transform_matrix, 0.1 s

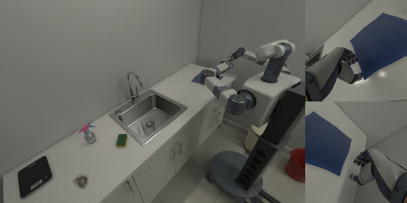R 634 -405 1015, 7 -6 -100, 97 22 6, 39, tips 14 20 124, 21 74 125, 4 74 125, -12 75 122, -28 77 109. L 560 -165 976, 0 0 -100, -93 -36 0, 41, tips 14 -19 124, 21 -75 125, 4 -75 125, -12 -75 121, -28 -77 109. Camera -284 906 1755, 72 -32 -61, -48 -87 -12
right matrix: -0.216 0.974 0.074 0.634 0.973 0.220 -0.062 -0.405 -0.077 0.059 -0.995 1.015; gripper: 0.039; thumb: 0.014 0.020 0.124; index: 0.021 0.074 0.125; middle: 0.004 0.074 0.125; ring: -0.012 0.075 0.122; little: -0.028 0.077 0.109
left matrix: 0.357 -0.934 0.002 0.560 -0.934 -0.357 0.000 -0.165 0.001 -0.002 -1.000 0.976; gripper: 0.041; thumb: 0.014 -0.019 0.124; index: 0.021 -0.075 0.125; middle: 0.004 -0.075 0.125; ring: -0.012 -0.075 0.121; little: -0.028 -0.077 0.109

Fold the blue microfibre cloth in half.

right matrix: -0.306 0.952 0.026 0.639 0.951 0.307 -0.026 -0.384 -0.033 0.016 -0.999 1.001; thumb: 0.015 0.020 0.124; index: 0.021 0.073 0.125
left matrix: 0.357 -0.934 0.002 0.560 -0.934 -0.357 0.000 -0.165 0.001 -0.002 -1.000 0.977; thumb: 0.015 -0.019 0.124
